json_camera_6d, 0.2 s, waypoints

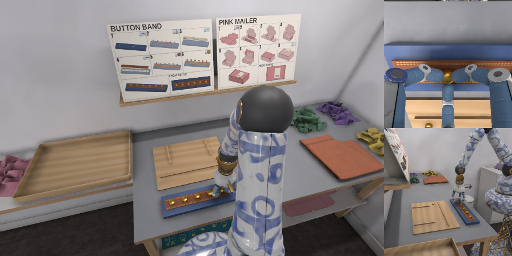R 130 274 800, 0 75 66, -96 -18 21, 15, tips 0 -16 132, 13 8 132, -13 8 132. Base. Head -15 41. Camera 769, 0 -75 -66
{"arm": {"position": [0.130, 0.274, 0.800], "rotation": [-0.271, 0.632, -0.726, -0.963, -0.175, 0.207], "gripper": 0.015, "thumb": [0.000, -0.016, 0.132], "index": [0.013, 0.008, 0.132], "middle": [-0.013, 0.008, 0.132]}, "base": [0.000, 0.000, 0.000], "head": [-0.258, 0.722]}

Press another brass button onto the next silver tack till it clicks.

{"arm": {"position": [0.130, 0.275, 0.801], "rotation": [-0.271, 0.632, -0.726, -0.963, -0.175, 0.207], "gripper": 0.012, "thumb": [0.000, -0.016, 0.131], "index": [0.012, 0.008, 0.132], "middle": [-0.013, 0.008, 0.131]}, "base": [0.000, 0.000, 0.001], "head": [-0.258, 0.722]}
